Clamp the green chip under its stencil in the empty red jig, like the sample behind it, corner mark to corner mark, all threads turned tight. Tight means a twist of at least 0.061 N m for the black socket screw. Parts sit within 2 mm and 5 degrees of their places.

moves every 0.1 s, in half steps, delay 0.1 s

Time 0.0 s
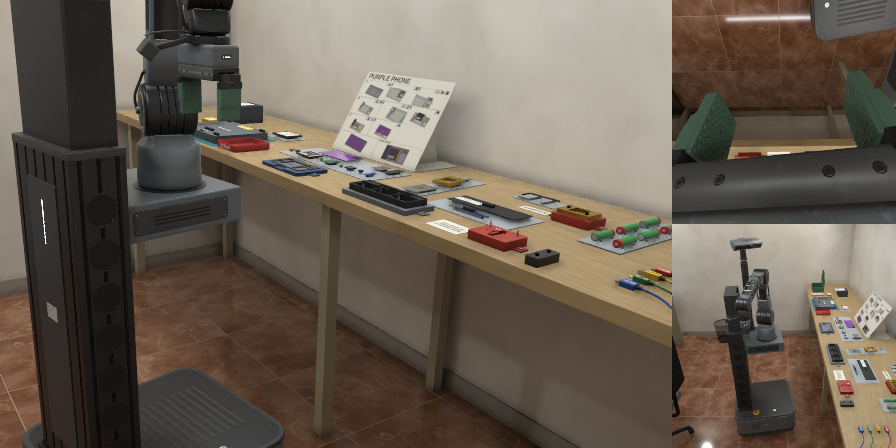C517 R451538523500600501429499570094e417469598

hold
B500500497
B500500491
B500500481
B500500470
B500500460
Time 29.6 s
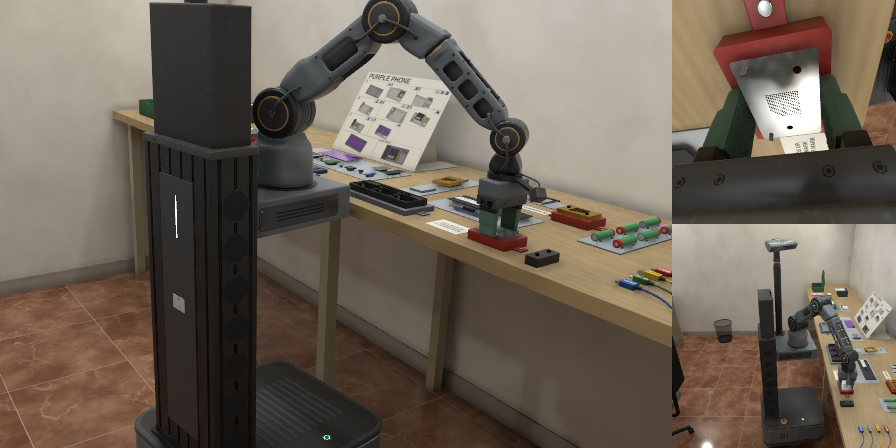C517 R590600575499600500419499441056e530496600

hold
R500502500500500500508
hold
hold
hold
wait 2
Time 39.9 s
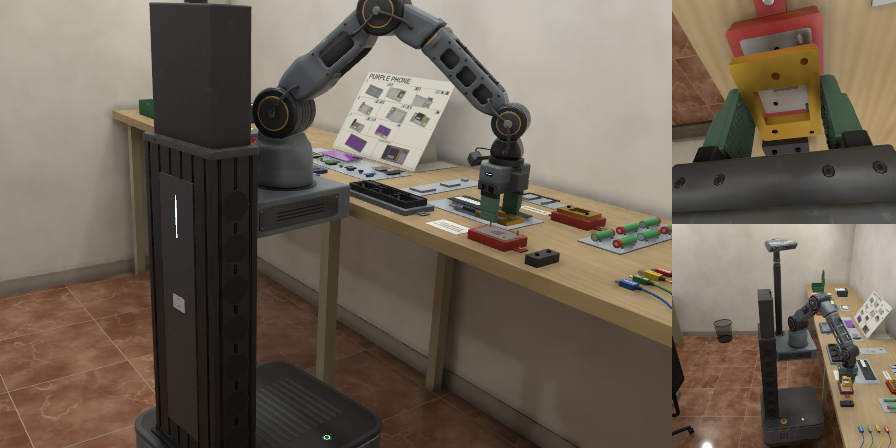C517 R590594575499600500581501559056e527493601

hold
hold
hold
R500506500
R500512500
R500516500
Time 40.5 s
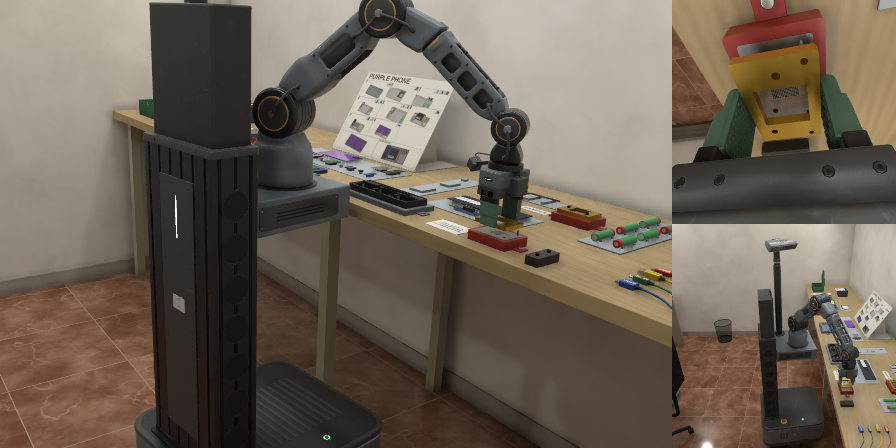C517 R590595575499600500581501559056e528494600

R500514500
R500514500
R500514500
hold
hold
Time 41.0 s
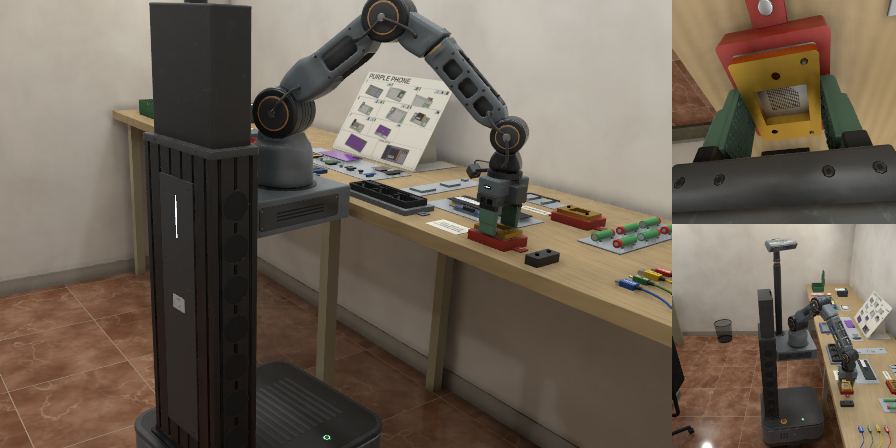C517 R590599575499600500581501559056e530495600

hold
R500500500500500500510
R500500500500500500508
hold
hold
hold
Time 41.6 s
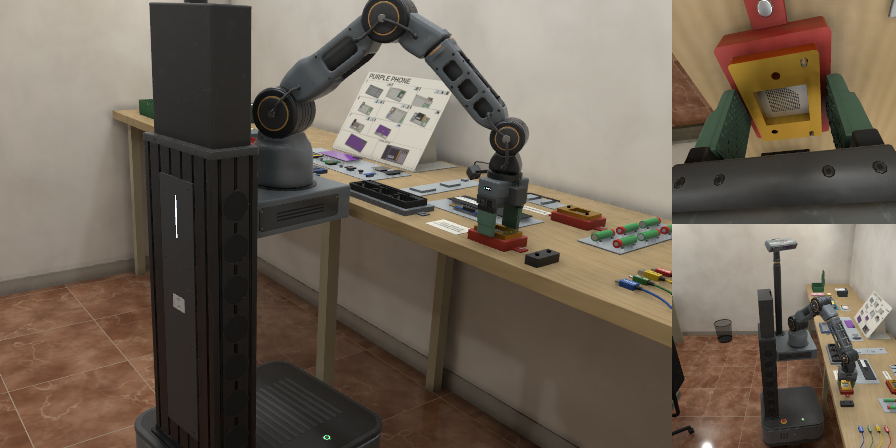C517 R590599575499600500581501559064e530495600

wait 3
R500484500
R500468500500496500511
R505460495500482500500
R510462489500462500500
R514476484500446500500
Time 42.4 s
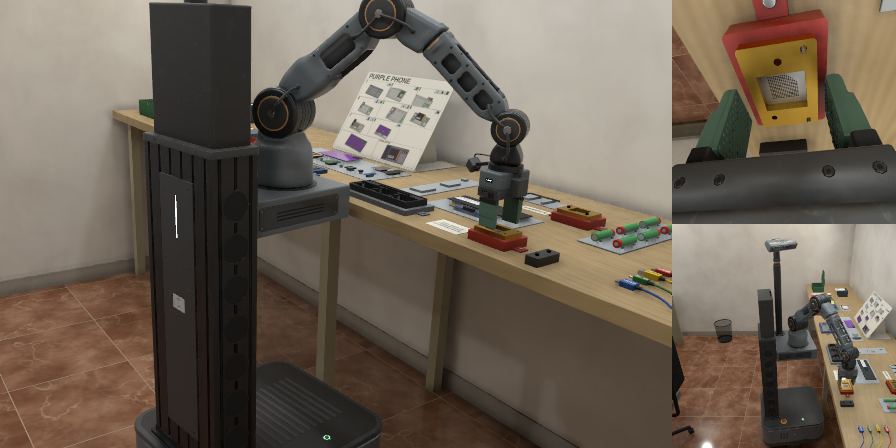C517 R590593574499600500575501566071e527493600

R516490481500436500500
R517500479500432500500
R517502479500430500500
R517500477500430500500
R515500478500430500500
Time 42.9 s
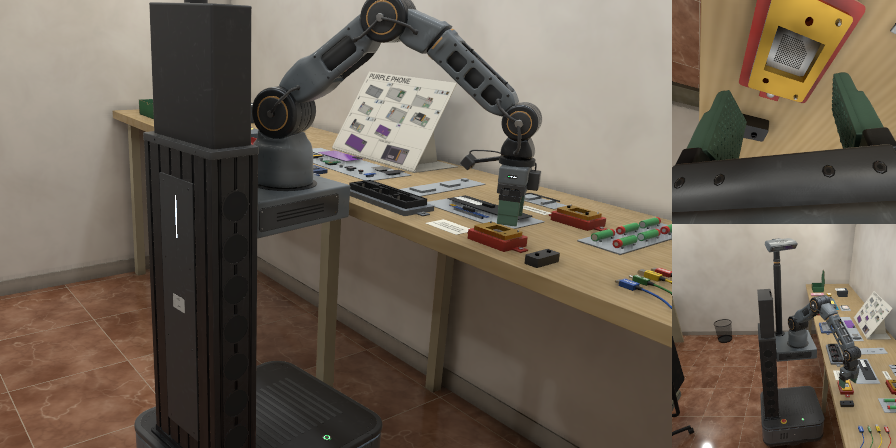C517 R595591569499600500526500597075e530496598

R515500478500430500500
R517500479500430500500
R517500479500430500500
R517500479500432500500
R515500478500432500500
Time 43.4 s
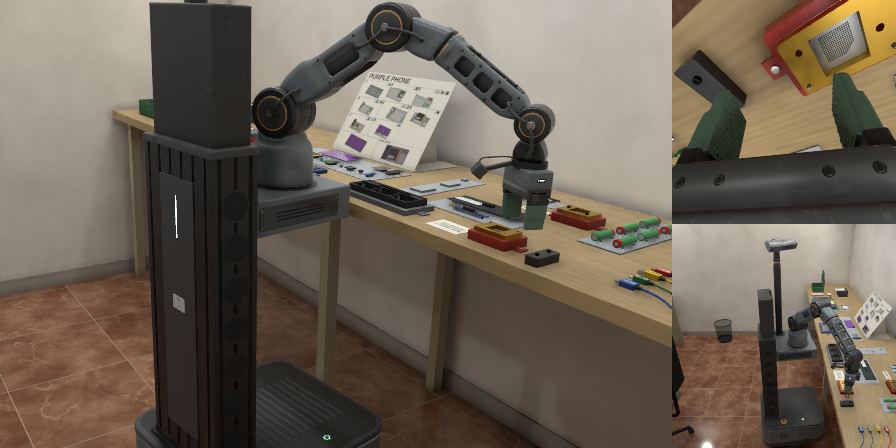C517 R599591563499600500463499593075e532501595

R515500478500430500500
R515500478500430500500
R517500477500430500500
R514500476500430500500
R514500476500430500500
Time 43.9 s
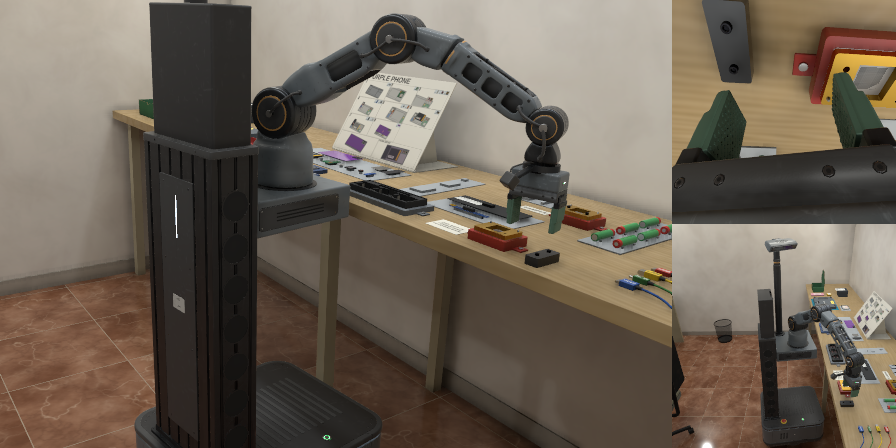C517 R603591557499600501415498553075e535507592

R514500476500432500500
R515500478500432500500
R514500476500430500500
R514500476500430498500
R513500478500436498500
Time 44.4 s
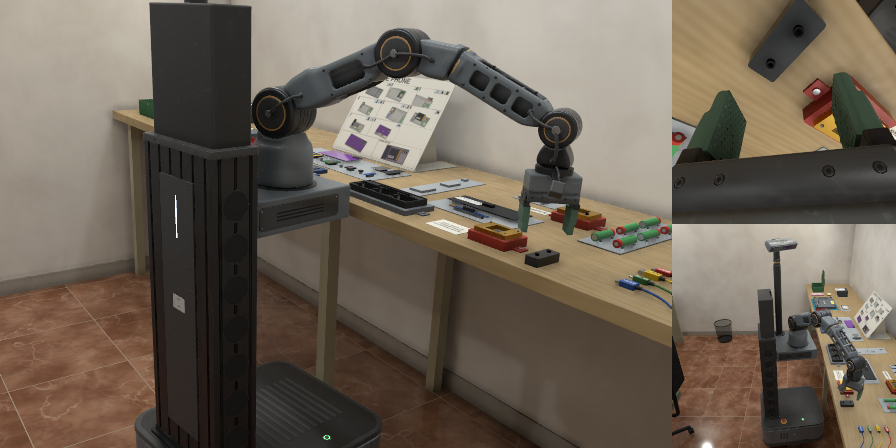C517 R607591551498600500400498493075e537514588

R512498482500446500500
R507500488500460500500
R504500491500474500500
R501500496
hold
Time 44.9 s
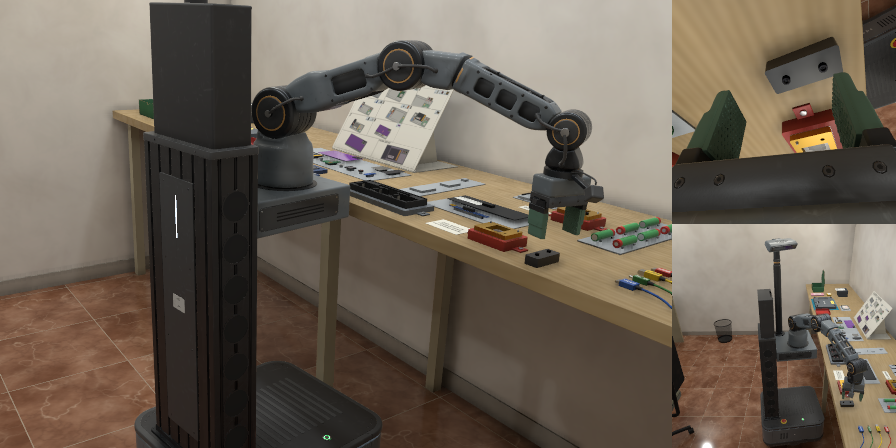C517 R609591547499600500410499456075e539518587

hold
hold
R500506500500492500460
R499512502500484500460
R497516505500480500460
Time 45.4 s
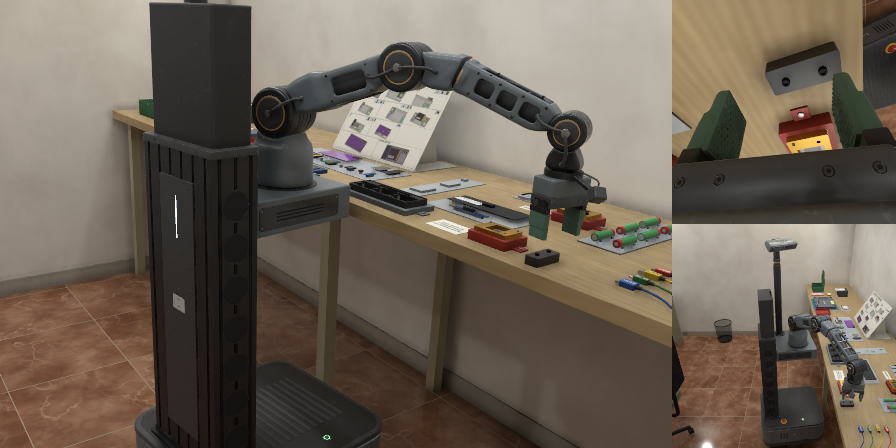C517 R609592547499600500413499451073e539518587

R497516505500478500460
R499518504500478500460
R499520502500480500465
R497520503500484500500
R497520503500488500500
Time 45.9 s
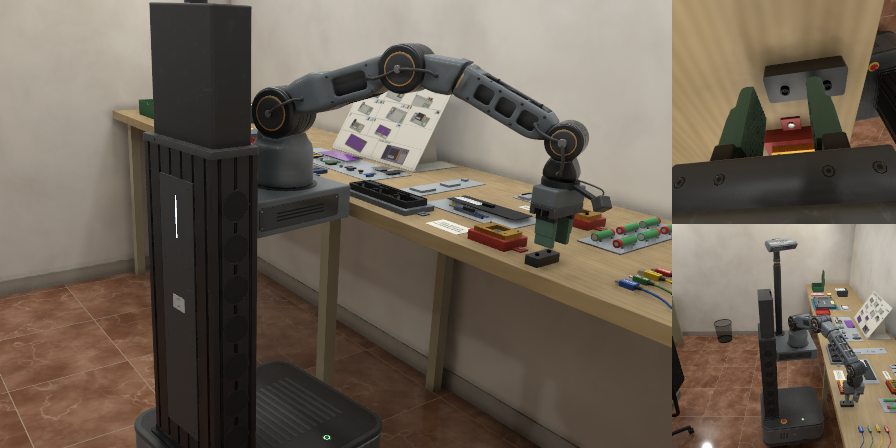C517 R608597548499600500423499436028e539519587

R500520502
R500518500
R500512500
R500504500
hold
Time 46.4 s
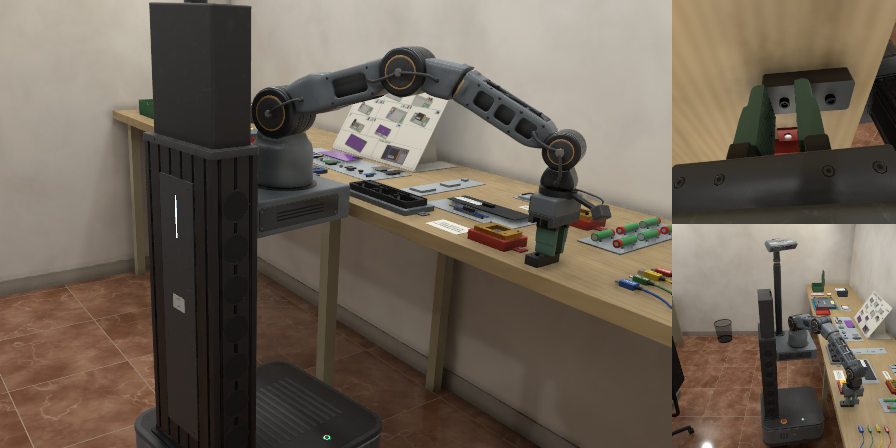C517 R608600549499600500425499434020e540520587

hold
R500502500500500500480
hold
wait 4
R500494500
R500480500
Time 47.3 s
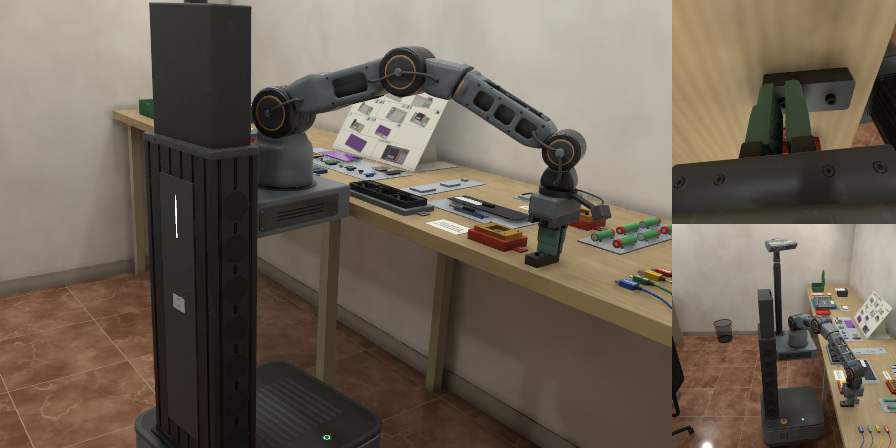C517 R608600549499600500425499434007e539520587

R500466500
R500462500
R500472500
hold
hold
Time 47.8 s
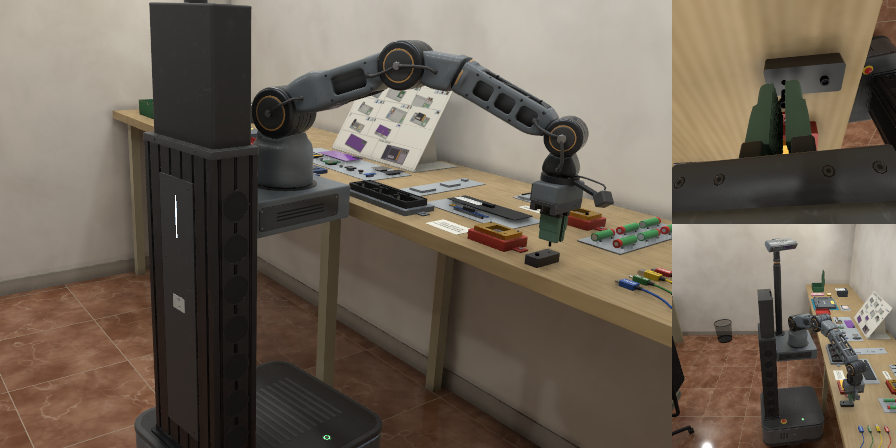C517 R608593548499600500424499434007e538517587

hold
hold
R499488502
R494478508500498500500
R477478524500492500500
R460488545500488500500
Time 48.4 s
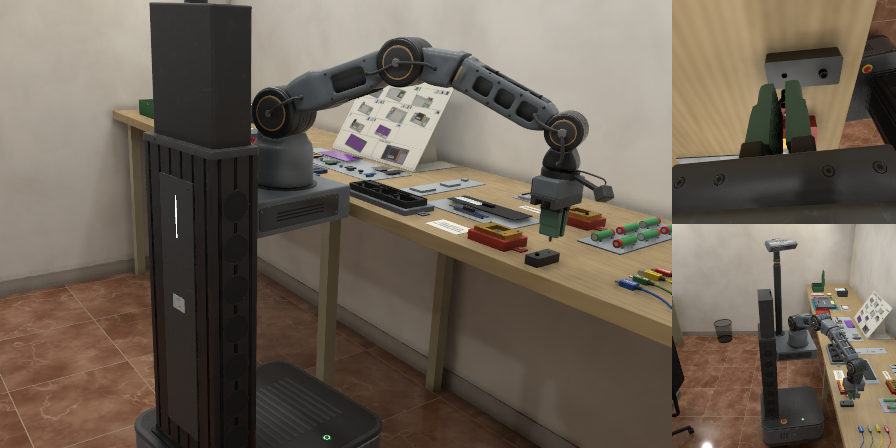C517 R607590550499600500425499434007e537512589

R447494559500484500500
R440498565500482500500
R444502558500482500500
R452506547500486500500
R471514530500490502500
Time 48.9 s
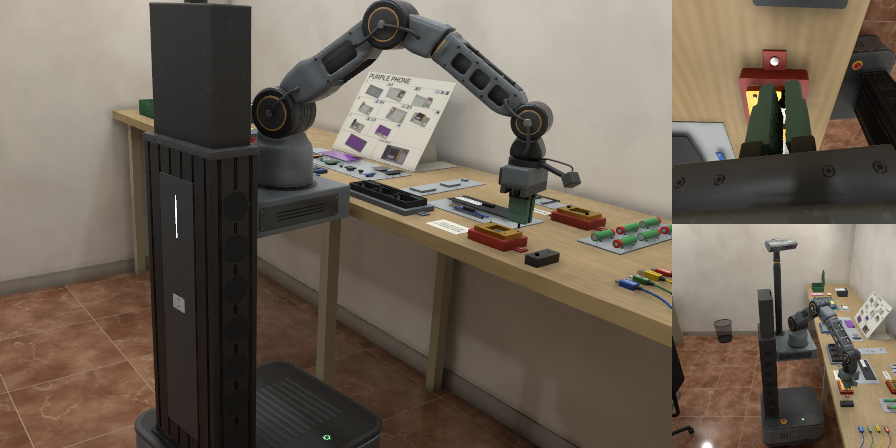C517 R594590564500600500436500423007e528495597

R487518514
R497514503
hold
hold
hold
